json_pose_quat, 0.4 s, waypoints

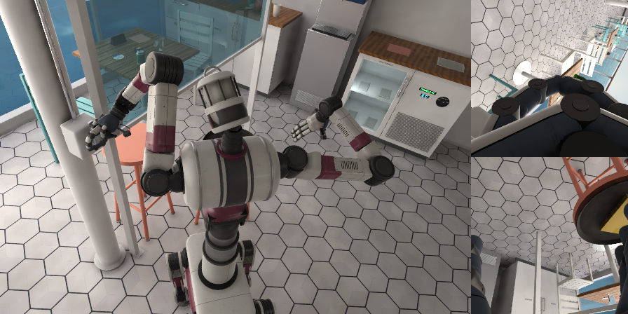R 347 -479 1110, 35 0 -94, 0 100 0, 126, tips 0 -75 145, 23 74 147, 0 74 147, -23 74 147. L 304 466 1177, -55 63 -55, -41 37 84, 0, tips 0 17 139, 23 40 40, 0 8 143, -23 39 43. Camera -658 241 2005, 69 -25 -68, -25 -96 10
{"right": {"position": [0.347, -0.479, 1.110], "rotation": [0.175, 0.000, 0.985, -0.001], "gripper": 0.126, "thumb": [0.000, -0.075, 0.145], "index": [0.023, 0.074, 0.147], "middle": [0.000, 0.074, 0.147], "ring": [-0.023, 0.074, 0.147]}, "left": {"position": [0.304, 0.466, 1.177], "rotation": [0.154, 0.336, -0.813, -0.450], "gripper": 0.000, "thumb": [0.000, 0.017, 0.139], "index": [0.023, 0.040, 0.040], "middle": [0.000, 0.008, 0.143], "ring": [-0.023, 0.039, 0.043]}}

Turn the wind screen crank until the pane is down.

{"right": {"position": [0.348, -0.480, 1.108], "rotation": [0.171, 0.000, 0.985, 0.001]}, "left": {"position": [0.311, 0.460, 1.178], "rotation": [0.140, 0.316, -0.830, -0.437], "thumb": [0.000, 0.050, 0.149], "index": [0.023, 0.036, 0.096], "middle": [0.000, 0.033, 0.100], "ring": [-0.023, 0.035, 0.099]}}
